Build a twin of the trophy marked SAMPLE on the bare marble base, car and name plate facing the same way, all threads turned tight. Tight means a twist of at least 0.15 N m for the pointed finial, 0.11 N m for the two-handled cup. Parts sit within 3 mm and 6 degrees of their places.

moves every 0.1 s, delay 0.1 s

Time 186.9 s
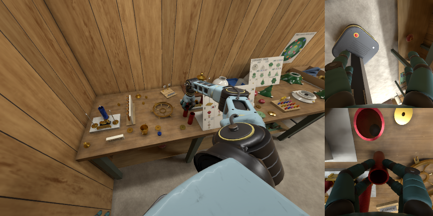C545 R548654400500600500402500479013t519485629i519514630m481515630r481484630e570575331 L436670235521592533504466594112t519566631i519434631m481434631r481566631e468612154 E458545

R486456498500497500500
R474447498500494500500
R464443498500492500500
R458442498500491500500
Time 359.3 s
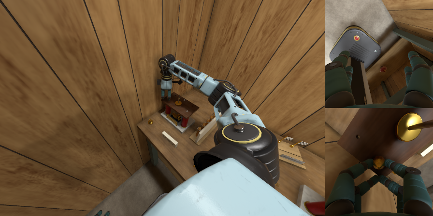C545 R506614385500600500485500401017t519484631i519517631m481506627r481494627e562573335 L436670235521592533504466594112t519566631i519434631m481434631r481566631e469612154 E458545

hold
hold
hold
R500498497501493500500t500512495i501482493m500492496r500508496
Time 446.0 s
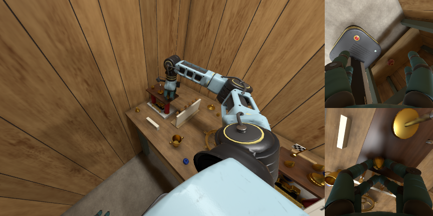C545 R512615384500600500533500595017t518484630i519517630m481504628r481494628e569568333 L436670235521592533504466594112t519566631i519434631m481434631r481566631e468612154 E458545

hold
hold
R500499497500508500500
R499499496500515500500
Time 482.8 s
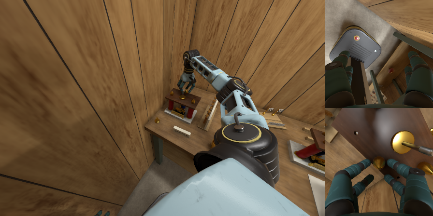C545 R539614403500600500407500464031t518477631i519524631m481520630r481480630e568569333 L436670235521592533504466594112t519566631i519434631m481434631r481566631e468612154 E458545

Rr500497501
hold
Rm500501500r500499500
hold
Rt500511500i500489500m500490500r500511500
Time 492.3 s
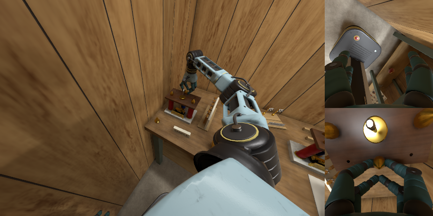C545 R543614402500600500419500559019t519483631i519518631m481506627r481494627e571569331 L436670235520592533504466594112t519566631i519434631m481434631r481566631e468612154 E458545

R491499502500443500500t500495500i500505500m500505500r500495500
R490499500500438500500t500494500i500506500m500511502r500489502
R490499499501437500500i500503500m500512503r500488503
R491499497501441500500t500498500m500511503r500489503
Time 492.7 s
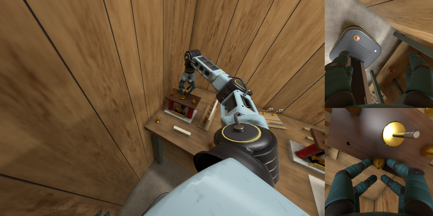C545 R540614403500600499400500499030t519477631i519524631m481514628r481486628e569569333 L436670235521592533504466594112t519566631i519434631m481434631r481566631e468612154 E458545

R493499497501458500500m500507502
R496498497500477500500m500504501r500496501
Rm500503500
Rm500502500
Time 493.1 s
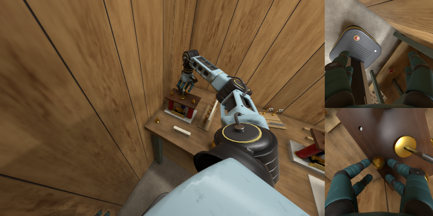C545 R538614403500600500411500454032t519476631i519524631m481522631r481478631e568569333 L436670235521592533504466594112t519566631i519434631m481434631r481566631e468612154 E458545

R500499499r500499500
hold
Rt500511500i500489500m500489500r500510500
R500500499t500502499i500496499m500496499r500504499
R500500499500501500500t500507498i500489497m500489497r500512497
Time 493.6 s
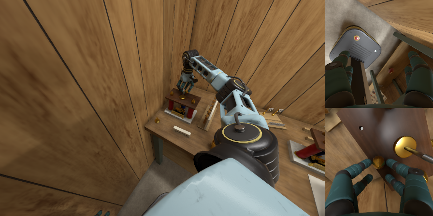C545 R538614403500600500411500454023t519481631i519520631m481519631r481481631e568569333 L436670235521592533504466594112t519566631i519434631m481434631r481566631e468612154 E458545

Rt500499500i500501500m500496500r500504500
Rt500498501m500498501
R501499499501502500500m500499502r500501502
R501499499501505500500t500503499i500495499m500497499r500503499
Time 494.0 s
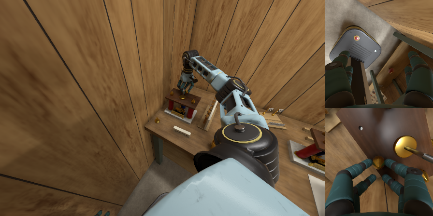C545 R538614403500600499411500454023t519480631i519519631m481514631r481486630e568569333 L436670235521592533504466594112t519566631i519434631m481434631r481566631e468612154 E458545

R502499499500509500500t500510497i500485495m500488495r500512495
R503499499500518500500t500515494i500478491m500481490r500519490
R505498500500530500500t500514495i500478491m500483492
R507498500500544500500r500513493
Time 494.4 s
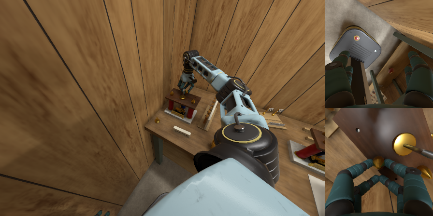C545 R539614403500600500406500467017t519483630i519517630m481506627r481495627e568569333 L436670235521592533504466594112t519566631i519434631m481434631r481566631e468612154 E458545

R509498499500557500500r500512494
R511498497500565500500
R511498495500570500500
R509498494500559500500
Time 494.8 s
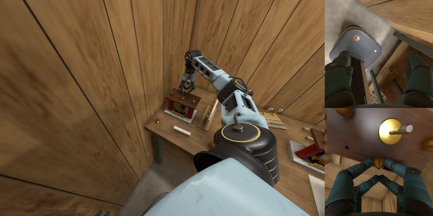C545 R542614403500600500405500531017t519483630i519517630m481506628r481495627e569569332 L436670235521592533504466594112t519566631i519434631m481434631r481566631e468612154 E458545

R505498495500537500500
hold
hold
hold
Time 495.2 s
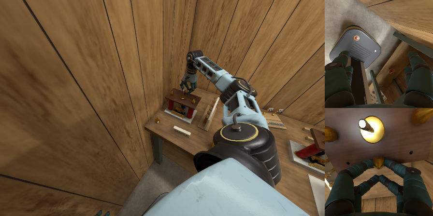C545 R543614402500600500426500567017t519483630i519517630m481506628r481495627e572569331 L436670235521592533504466594112t519566631i519434631m481434631r481566631e468612154 E458545

hold
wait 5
R499498499500494500500t500507498i500489496m500494497r500506497
R498497500500485500500t500499500i500499500m500501500r500501500
R496497501500468500500t500498500i500502500m500502500r500498500
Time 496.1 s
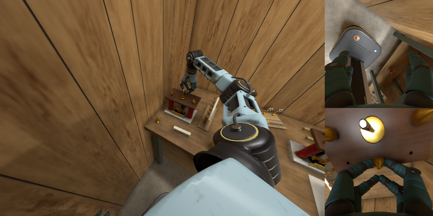C545 R543614402500600500424500565018t519483630i519517631m481506628r481494628e572569331 L436670235521592533504466594112t519566631i519434631m481434631r481566631e468612154 E458545

R493498501500453500500t500496500i500504500m500504500r500496500
R491498501500442500500t500495500i500505500m500510501r500489501
R490499500500438500500t500494500i500505499m500512502r500487502
R489499499500437500500t500498501i500503500m500511503r500488503
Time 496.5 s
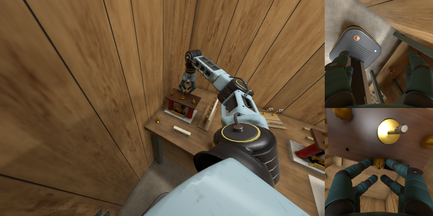C545 R541614403500600500401500517028t519477630i519522631m481513628r481488628e570569332 L436670235521592533504466594112t519566631i519434631m481434631r481566631e468612154 E458545

R491499497501441500500i500501500m500508502r500492502
R493499496501457500500
Rr500497501
hold
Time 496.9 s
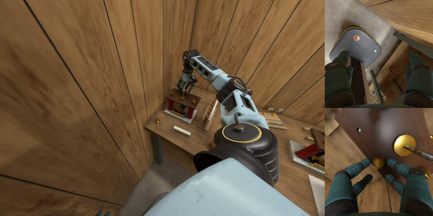C545 R538614403500600500410500457031t519476631i519524631m481522631r481478631e569569333 L436670235521592533504466594112t519566631i519434631m481434631r481566631e468612154 E458545

hold
Rm500501500
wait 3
R500499499
hold
hold
R500500499t500507500i500495500m500495500r500506500
Rt500503500i500498500m500498500r500503500
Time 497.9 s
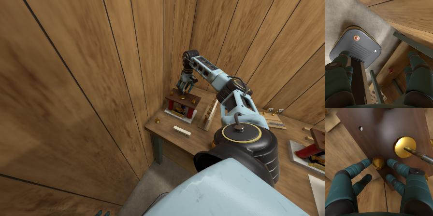C545 R538614403500600500411500454031t519476631i519524631m481523631r481477631e569569333 L436670235521592533504466594112t519566631i519434631m481434631r481566631e468612154 E458545

R501500499500501500500t500507498i500491498m500491498r500511497
Rt500501499i500496500m500496500r500506499
R500499499500502500500i500496500m500496500r500504500
R500499499500502500500t500499500i500502500m500498501r500502501
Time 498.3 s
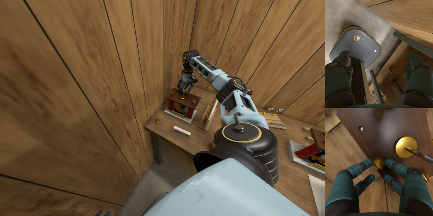C545 R538614403500600500411500455022t519481631i519519631m481517630r481485630e568569333 L436670235521592533504466594112t519566631i519434631m481434631r481566631e468612154 E458545

R501499500500506500500i500502500m500497501r500502501
R502499500500512500500i500499500m500498500r500500501
R504499500500524500500t500506498i500489497m500492497r500508497
R506499500500537500500t500512496i500480493m500485493r500516492
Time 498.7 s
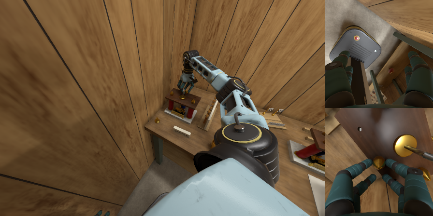C545 R538614403500600500408500460024t519480631i519521631m481515631r481487631e568569333 L436670235521592533504466594112t519566631i519434631m481434631r481566631e468612154 E458545

R508499499500551499500t500515494i500476490m500481490r500520489
R510498498500562499500t500513495i500478491m500486493r500514492
R511498496500568500500t500514495i500478490r500512494
R510498495500566500500
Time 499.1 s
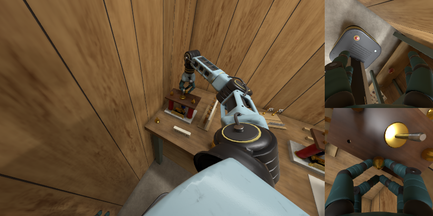C545 R541614403500600500401500511018t519483630i519517630m481506627r481495627e569569333 L436670235521592533504466594112t519566631i519434631m481434631r481566631e468612154 E458545

R507498495500548500500
R504498496500526500500
hold
hold
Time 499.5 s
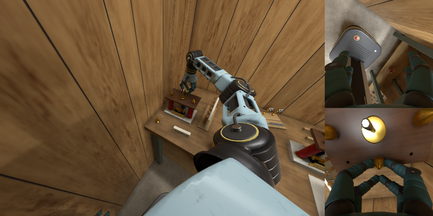C545 R543614402500600500425500566018t519483630i519517630m481506627r481495627e571569332 L436670235521592533504466594112t519566631i519434631m481434631r481566631e468612154 E458545

hold
hold
R499498499500493500500t500507498i500488496m500494497r500506497
R498498500500484500500t500499500i500499500m500499500r500499500
R495498501500467500500t500498500i500502500m500502500r500498500
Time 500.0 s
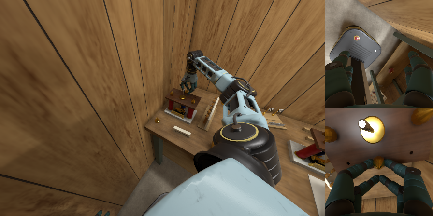C545 R543614402500600500425500566018t519483630i519517631m481507627r481495627e572569331 L436670235521592533504466594112t519566631i519434631m481434631r481566631e468612154 E458545

R493498502500453500500t500496500i500504500m500504500r500496500
R491499502500443500500t500495500i500505499m500510501r500489501
R490499500500438500500t500494500i500505499m500512502r500487502
R490498498501437500500t500499501i500502500m500511503r500488503
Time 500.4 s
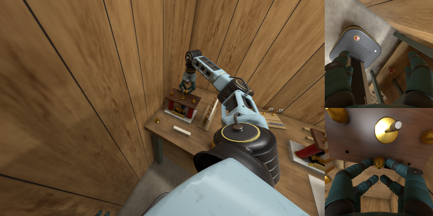C545 R541614403500600499403500526027t519478630i519522631m481511628r481490628e569569333 L436670235520592533504466594112t519566631i519434631m481434631r481566631e468612154 E458545

R491498497501440500500r500492502
R493499497500457500500t500501501m500505502
R496499498500477500500m500503501r500497501
hold
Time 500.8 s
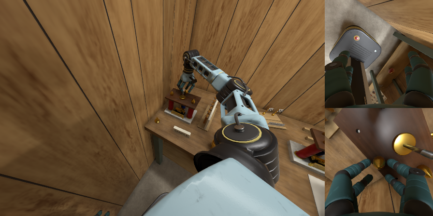C545 R538614403500600500409500459031t519477631i519524631m481522631r481478630e568569333 L436670235521592533504466594112t519566631i519434631m481434631r481566631e468612154 E458545

hold
R500499498
hold
hold
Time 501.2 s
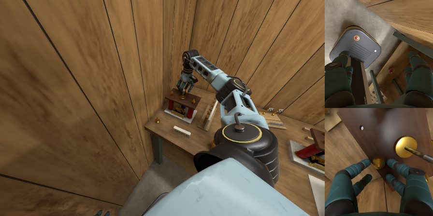C545 R538614403500600500412500453031t519476631i519524631m481523631r481477631e568569333 L436670235521592533504466594112t519566631i519434631m481434631r481566631e468612154 E458545

Rt500506500i500489500m500490500r500511500
hold
R500499498500501500500t500506500i500495500m500494500r500506500
Rt500502499
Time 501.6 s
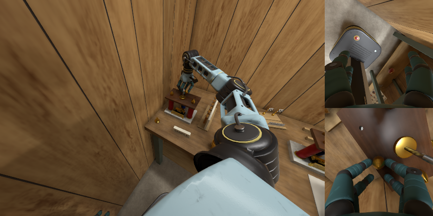C545 R538614403500600500412500453022t519480632i519518631m481517631r481484631e568569333 L436670235521592533504466594112t519566631i519434631m481434631r481566631e468612154 E458545

R501499499500502500500t500507497i500490496m500492496r500508496
R501499499500503500500t500513495i500481492m500484492r500516492
R501499499500506500500t500514495i500479491m500483492r500517492
R502499499500512500500i500479491
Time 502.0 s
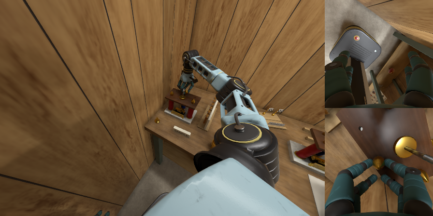C545 R538614403500600500411500455019t519482631i519518631m481509628r481492628e568569333 L436670235521592533504466594112t519566631i519434631m481434631r481566631e468612154 E458545

R504499500500524500500m500491496r500509496
R506499500500537500500
R508499499500551500500
R510499498500562500500t500514495i500477490m500489495r500511495
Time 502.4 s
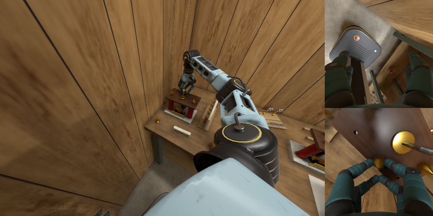C545 R539614403500600499403500477018t519483631i519517631m481506627r481494627e568569333 L436670235521592533504466594112t519566631i519434631m481434631r481566631e468612154 E458545

R511498496500568499500t500515494i500476489m500488494r500512494
R510498494500567499500
R507498495500549500500
R504499496500527500500
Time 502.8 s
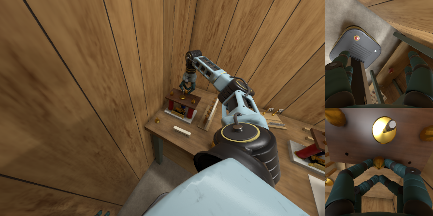C545 R543614402500600499412500548018t519483631i519517631m481506627r481495627e570569332 L436670235521592533504466594112t519566631i519434631m481434631r481566631e468612154 E458545

hold
hold
hold
hold
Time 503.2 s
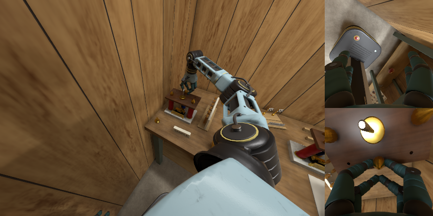C545 R543614402500600499426500568018t519483631i519517631m481506627r481495627e572569331 L436670235521592533504466594112t519566631i519434631m481434631r481566631e468612154 E458545

R499498499500493500500t500507497i500487495m500494497r500506497
R498498500500484500500t500499500i500499500m500501500r500501500
R496498501500467500500t500498500i500502500m500502500r500498500
R493498502501452500500t500496500i500504500m500504500r500496500
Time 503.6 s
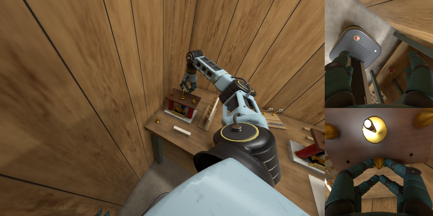C545 R543614402500600499420500560020t519482631i519518631m481507628r481494628e571569332 L436670235521592533504466594112t519566631i519434631m481434631r481566631e468612154 E458545

R491499501501442500500t500494500i500506499m500510501r500489501
R489499500500438500500t500496500i500506499m500512502r500487502
R489499499500437500500i500502500m500511503r500488503
R490499498500440500500m500507502r500492502
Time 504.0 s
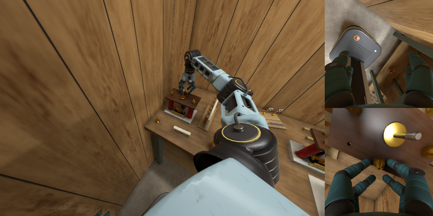C545 R540614403500600500400500498031t519477631i519524631m481517629r481483629e569569333 L436670235521592533504466594112t519566631i519434631m481434631r481566631e468612154 E458545

R494499497501457500500m500505501
hold
R499499498500492500500r500498500
hold
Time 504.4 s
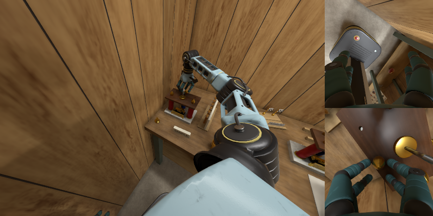C545 R538614403500600500411500454031t519477631i519524631m481523631r481478631e569569333 L436670235521592533504466594112t519566631i519434631m481434631r481566631e468612154 E458545

hold
hold
Rt500511500i500489500m500489500r500511500
Rt500503499i500494498m500495499r500505499
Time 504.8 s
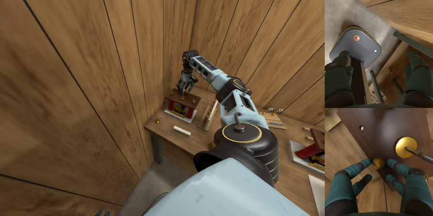C545 R538614403500600500412500453030t519477631i519523631m481523631r481477631e568569333 L436670235521592533504466594112t519566631i519434631m481434631r481566631e468612154 E458545

R500499499500501500500t500503500i500496500m500497500r500502500
Rt500499500i500501500m500496500r500504500
R500499499500502500500t500499501m500497501r500503501
R500499499501503500500t500499500m500497501
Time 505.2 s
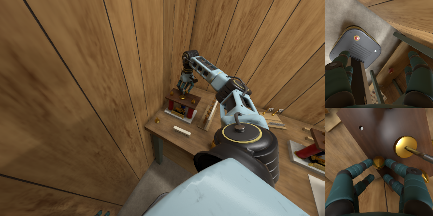C545 R538614403500600499411500454023t519480631i519520631m481516631r481483631e568569333 L436670235521592533504466594112t519566631i519434631m481434631r481566631e468612154 E458545

R501499499501507500500t500502500i500497500m500499500r500501500
R502499499500512500500t500508497i500488496m500490496r500510496
R504498500500524500500t500505500i500495500m500498500r500503500
R506498500500537500500t500503499i500495498m500495499r500504499
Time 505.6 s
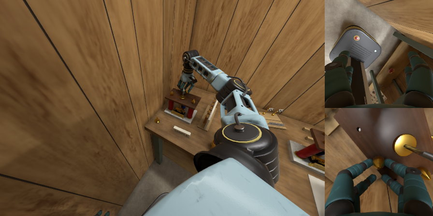C545 R538614403500600500407500462019t519482631i519518631m481511630r481489630e568569333 L436670235521592533504466594112t519566631i519434631m481434631r481566631e468612154 E458545

R508498500500551500500t500508497i500486495m500490496r500509496
R510499498500562500500t500514494i500478490m500482491r500517491
R511499496500568500500i500478490
R510498494500567500500t500515495i500477490m500486493r500514493
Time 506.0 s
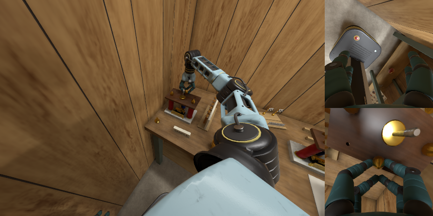C545 R541614403500600500402500520017t519483630i519517631m481505628r481494628e569569333 L436670235521592533504466594112t519566631i519434631m481434631r481566631e468612154 E458545

R507498494500549500500t500514495r500514493
R503498496500527500500
hold
hold
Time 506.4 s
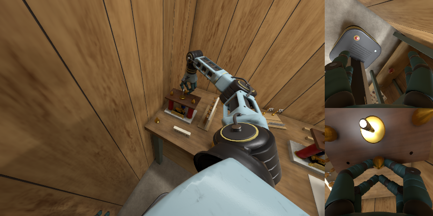C545 R543614402500600500426500567017t519483630i519516631m481505628r481494628e571569331 L436670235521592533504466594112t519566631i519434631m481434631r481566631e468612154 E458545

hold
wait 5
R499498499500493500500t500507498i500488496m500493497r500507497
R497498500500484500500t500501500i500501500m500499500r500499500
R495498501500468500500t500498500i500502500m500502500r500498500
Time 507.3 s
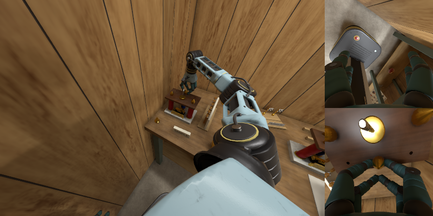C545 R543614402500600500424500565018t519482631i519517631m481505628r481494628e571569332 L436670235521592533504466594112t519566631i519434631m481434631r481566631e468612154 E458545

R493498502500453500500t500496500i500504500m500504500r500496500
R491498502500443500500t500493500i500506500m500513501r500490501
R490499500500438500500t500493500i500506500m500514502r500488502
R490499499500437500500t500498500i500503500m500512502r500489502
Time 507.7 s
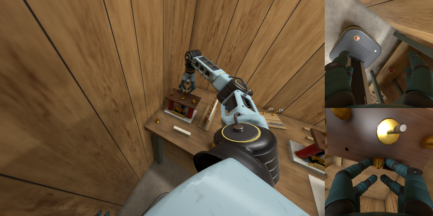C545 R541614403500600499401500517029t519476631i519522631m481513629r481487629e569569333 L436670235521592533504466594112t519566631i519434631m481434631r481566631e468612154 E458545

R491499497501440500500t500501500m500507501r500493502
R493498497501457500500m500504501r500495501
hold
R499499498500492500500
